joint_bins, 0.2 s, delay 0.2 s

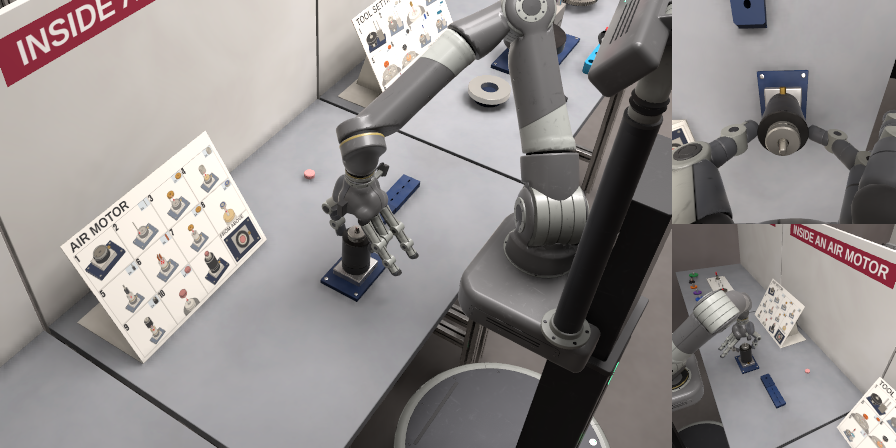R joints 51 43 88 131 -72 71 -127, 416 134 115, 0 0 -100, -100 6 0, 62, tips 0 -45 169, 30 124 157, 0 40 168, -30 123 158. Torso joints 750. Base. Camera -190 1100 1311, 40 -58 -71, -82 -57 1

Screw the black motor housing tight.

128 127 127 128 129 127 137 73 128 135 126 128 125 130 128 118 124 128 122 133 128 128 128 128
